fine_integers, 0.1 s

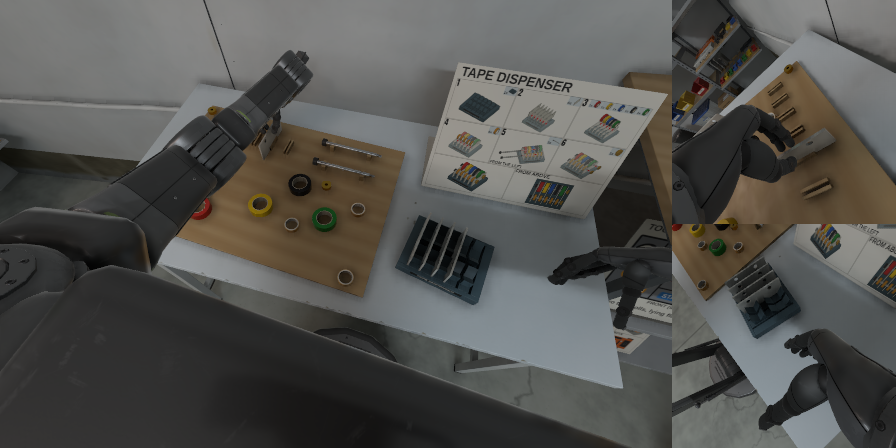R 333 -358 139, -71 27 -65, 68 53 -51, 96, tips 15 -12 123, 21 106 124, 4 106 125, -13 107 122, -28 104 102. L 597 403 72, 0 0 -100, 2 -100 0, 12, tips 16 -32 125, 24 -58 126, 6 -61 125, -10 -40 66, -21 -39 60. Base. Head 19 61. Camera 59 20 673, 45 16 -88, 32 -95 0
33288,-35791,13925,-12023,-19520,1964,9600,1498,-1208,12305,2109,10572,12421,398,10639,12530,-1252,10678,12160,-2814,10442,10219,59703,40296,7153,31377,249,-70,1250,1551,-3200,12485,2409,-5845,12570,637,-6054,12541,-1002,-3984,6592,-2121,-3943,5951,0,0,0,3258,10616

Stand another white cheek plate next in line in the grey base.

33292,-35780,13932,-12030,-19531,1963,9600,1492,-1200,12307,2112,10562,12425,393,10631,12533,-1256,10666,12164,-2816,10434,10224,59798,40311,6159,31413,108,56,192,1451,-3800,12485,2415,-5325,12603,637,-5554,12541,-1005,-3982,6595,-2097,-3952,5954,12,9,0,3258,10609
